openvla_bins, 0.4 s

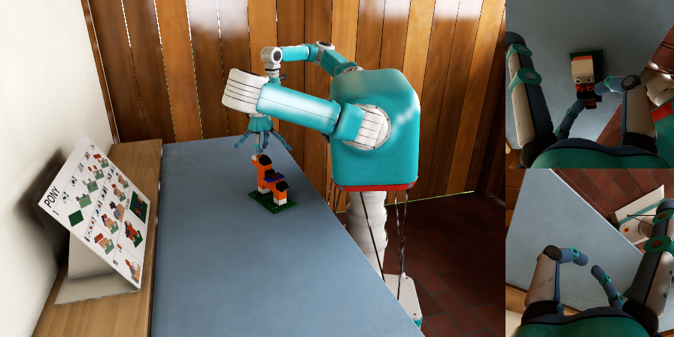R 88 -277 1622, 5 90 43, 8 43 -90, 11, tips 0 -13 111, 96 0 108, 0 12 111, -92 0 112. L 34 -62 1255, 8 91 41, 33 -41 85, 23, tips 0 18 111, 95 0 110, 0 -18 111, -95 0 110. Base. Camera 651, -5 -90 -43

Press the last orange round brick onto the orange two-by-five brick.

128 128 128 128 128 128 24 128 128 128 128 128 128 128 128 128 128 128 128 124 128 107 128 128 128 101 128 140 130 128 128 128 128 114 131 128 128 128 128 128 128
